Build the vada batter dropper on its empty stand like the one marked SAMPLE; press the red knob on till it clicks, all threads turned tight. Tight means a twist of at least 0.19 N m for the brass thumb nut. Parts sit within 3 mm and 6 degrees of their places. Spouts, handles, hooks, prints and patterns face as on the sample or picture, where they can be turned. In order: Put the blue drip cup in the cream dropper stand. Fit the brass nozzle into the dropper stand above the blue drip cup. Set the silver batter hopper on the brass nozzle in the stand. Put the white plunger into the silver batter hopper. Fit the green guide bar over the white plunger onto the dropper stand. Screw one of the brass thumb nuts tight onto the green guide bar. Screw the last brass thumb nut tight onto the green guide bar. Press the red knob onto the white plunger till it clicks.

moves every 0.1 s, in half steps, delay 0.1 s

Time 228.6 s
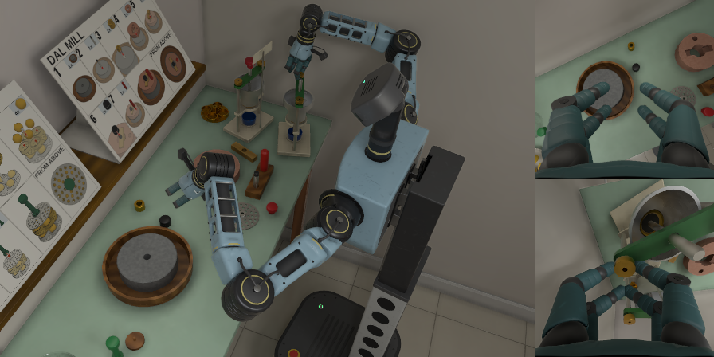C547 R540782637487599508434498425020t518482629i519518630m481505626r481495626e621740614 L460772484455583534571510570039t518527631i519472631m481473631r481527631e505750395

R520500509500644500500
R517500503500618500500t501523490i499462476m500474482r500526482
R512500502500576500500t500508497i500485494m500490495r500510495
R508498501500542500500t500499500i500501500m500501500r500499500
Rt500497500i500503500m500503500r500497500
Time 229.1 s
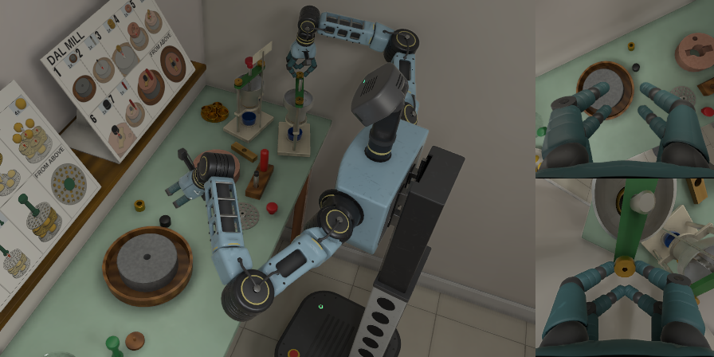C547 R543782639496599515401498489022t518481630i519520630m481506627r481494627e619739614 L460771484455583534571510570039t518527631i519472631m481473631r481527631e505750395

Rt500495500i500505500m500505500r500495500
Rt500493500i500506500m500513502r500487502
Rt501494501i500506500m500514503r500486503
Rt501498501i500502500m500513503r500487503
Rm500509502r500491502
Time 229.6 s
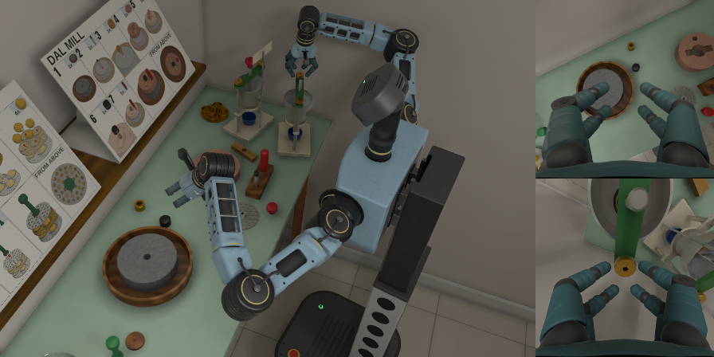C547 R543782639497599515400498491037t518474630i519526630m481519629r481480629e619739614 L460771484455583534571510570039t518527631i519472631m481473631r481527631e505750395

Ri500499501r500495502
Rm500503501r500497501
R500498498500484500500m500502501
R495498497500456500500
R491498493500418500500
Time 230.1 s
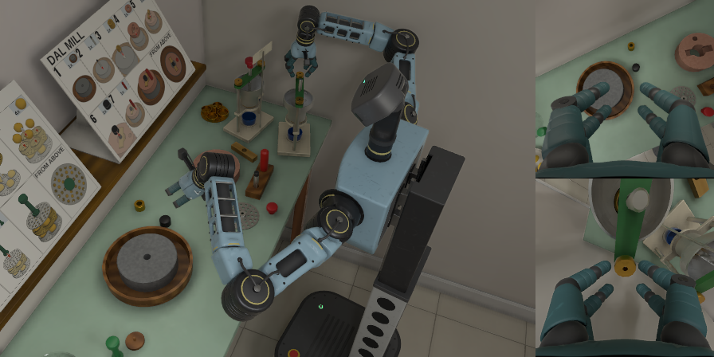C547 R543782639496599515401498484035t519475631i519526631m481525631r481475631e619739614 L460772484455583534571510570039t518527631i519472631m481473631r481527631e505750395

R486496490500382502500
R486496488500358502500e508508501
R487496484500344502500e502506502
R491498481502338502500e500500500
R493498479502336502500
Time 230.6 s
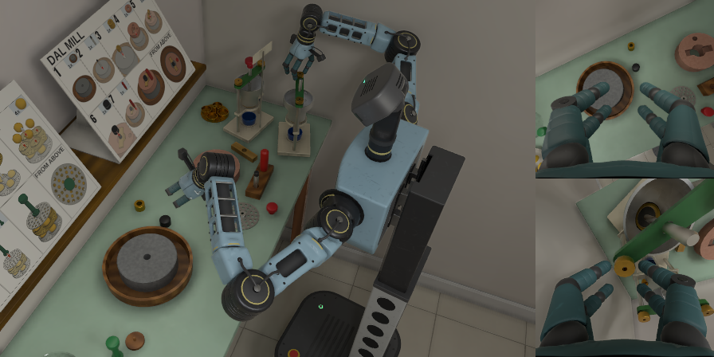C547 R540781636486599505451497413035t519475631i519526631m481525631r481475631e621741614 L460771484455583534571510570039t518527631i519472631m481473631r481527631e505750395

R496498476502336502500
R502498475502336500500
R508498476502334500500
R513498480500334500500
R515498481500334502500e474494502
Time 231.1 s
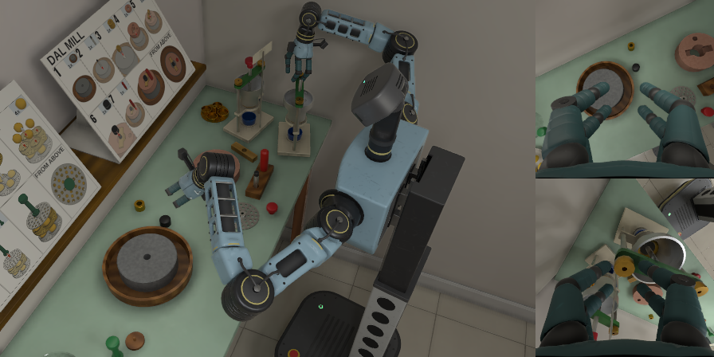C547 R540781632488599491546498411035t519475631i519526631m481525631r481475631e619741614 L460772484455583534571510570039t518527631i519472631m481473631r481527631e505750395

R518498485500334502500e474490500
R520498489500334502500e476490500
R523498494500336500500e476492500
R524498498500336500500e478494500
R525500502500336500500e480498501
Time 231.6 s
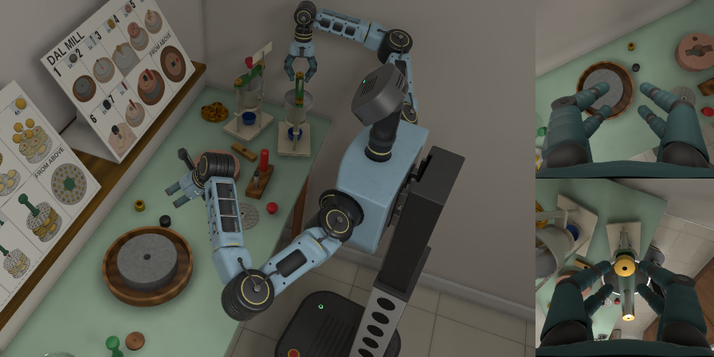C547 R544781630504599485599498513035t519475631i519526631m481525631r481475631e614740615 L460771484455583534571510570039t518527631i519472631m481473631r481527631e505750395

R521500507500334500500e486498500
R520498511502334500500e492496499
R515498516502334500500
R513498518502336500500
R507498521500336500500
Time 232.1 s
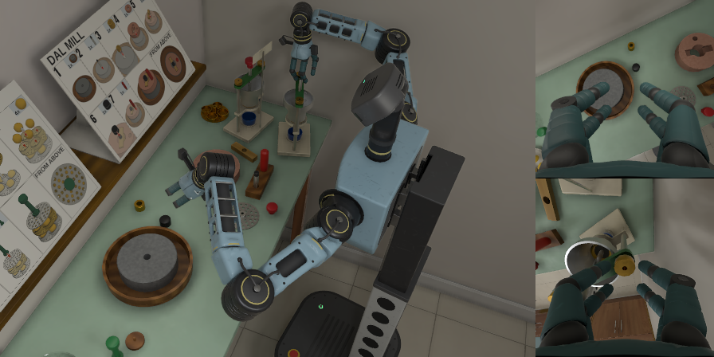C547 R548781633515599497533498594035t519475631i519526631m481525631r481475631e613739615 L460772484455583534571510570039t518527631i519472631m481473631r481527631e505750395

R504500522500336498500
R497500521502334498500e512504500
R491500520502334500500e514502500
R488500516502346500500
R490500512500368500500
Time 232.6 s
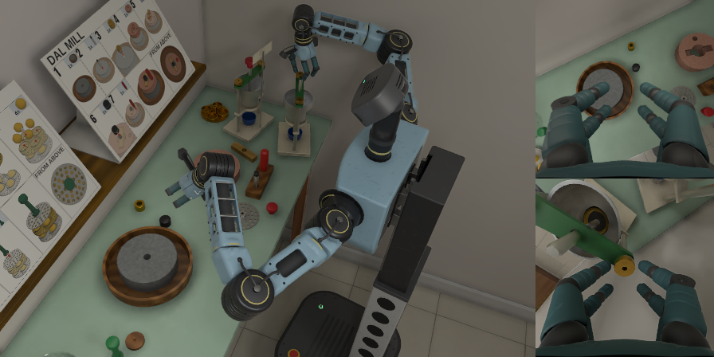C547 R547781637511599511439498579035t519475631i519526631m481525631r481475631e615740615 L460772484455583534571510570039t518527631i519472631m481473631r481527631e505750395

R493498505500402500500t500511500i500488500m500488500r500511500
R496500503500442500500
Rt500503500i500497499m500497499r500502500
Rt500508496i500484493m500486494r500513494
Rt500521489i500465480m500470482r500529483
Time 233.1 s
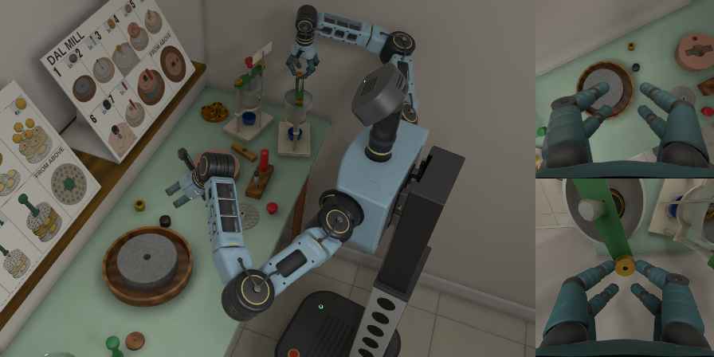C547 R545781638504599515407498537023t519481631i519520631m481516630r481483630e617742615 L460771484455583534571510570039t518527631i519472631m481473631r481527631e505750395

Rt500531482i500453466m500458468r500542468
Rm500468474r500533474
Rt500531482i500453465m500470476r500531476
hold
hold
hold
R500496498
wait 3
R503496495500528500500
